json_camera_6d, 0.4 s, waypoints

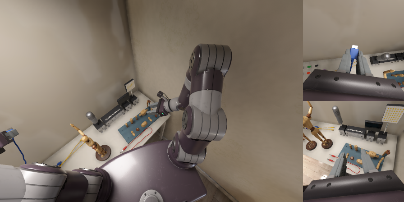R -6 53 699, -75 20 63, 26 -79 55, 41. L -599 142 477, -37 -10 92, 86 -42 30, 20. Base. Camera 919, 0 -58 -82
{"right": {"position": [-0.006, 0.053, 0.699], "rotation": [-0.610, -0.577, -0.543, 0.258, -0.792, 0.553], "gripper": 0.041}, "left": {"position": [-0.599, 0.142, 0.477], "rotation": [-0.355, -0.903, -0.241, 0.857, -0.417, 0.302], "gripper": 0.020}, "base": [0.000, 0.000, 0.000]}

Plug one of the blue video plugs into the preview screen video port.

{"right": {"position": [-0.007, 0.053, 0.699], "rotation": [-0.610, -0.577, -0.543, 0.258, -0.792, 0.553], "gripper": 0.041}, "left": {"position": [-0.561, 0.188, 0.518], "rotation": [-0.331, -0.929, -0.168, 0.891, -0.366, 0.268], "gripper": 0.000}, "base": [0.000, 0.000, 0.000]}
